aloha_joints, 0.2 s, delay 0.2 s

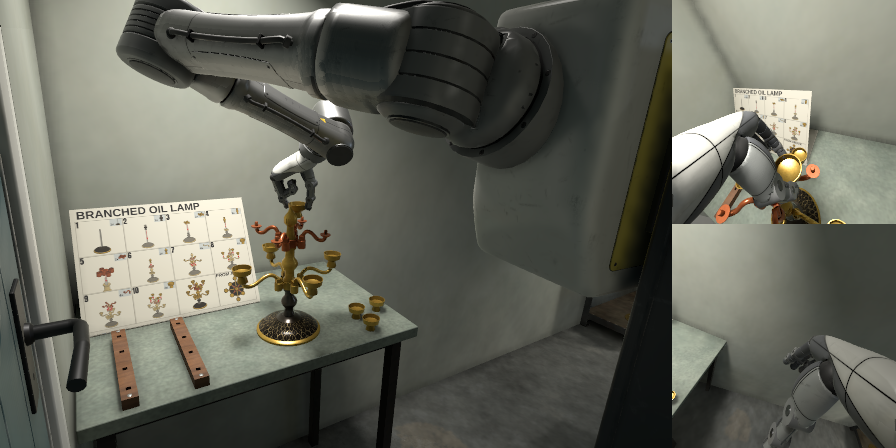R joints 66 89 -46 115 -103 74 -125, 564 -321 468, 2 7 -100, 99 -13 1, 104, tips 9 -10 133, 25 112 135, 7 113 135, -11 113 131. L joints 86 58 -99 126 46 -83 153, 636 171 309, 21 -24 -95, -65 -76 5, 24, tips 14 -22 134, 16 -76 135, 7 -49 67, -11 -47 60. Torso joints 807. Base. Camera -258 509 543, 86 -43 -28, -43 -90 5
[1.496, 1.005, -1.734, 2.202, 0.796, -1.445, 2.669, 0.23, 0.014, -0.022, 0.134, 0.016, -0.076, 0.135, 0.007, -0.049, 0.067, -0.011, -0.047, 0.060, 1.150, 1.549, -0.809, 2.008, -1.797, 1.286, -2.175, 1.00, 0.009, -0.010, 0.133, 0.025, 0.112, 0.135, 0.007, 0.113, 0.135, -0.011, 0.113, 0.131, 0.807, 0.000, 0.000, 0.000]

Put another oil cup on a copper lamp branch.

[1.504, 0.932, -1.722, 2.108, 0.838, -1.440, 2.636, 0.08, 0.013, -0.035, 0.132, 0.017, -0.064, 0.132, 0.007, -0.048, 0.068, -0.011, -0.046, 0.061, 1.134, 1.546, -0.808, 2.013, -1.809, 1.278, -2.169, 1.00, 0.009, -0.010, 0.133, 0.025, 0.112, 0.135, 0.007, 0.113, 0.135, -0.011, 0.113, 0.131, 0.813, 0.000, 0.000, 0.000]
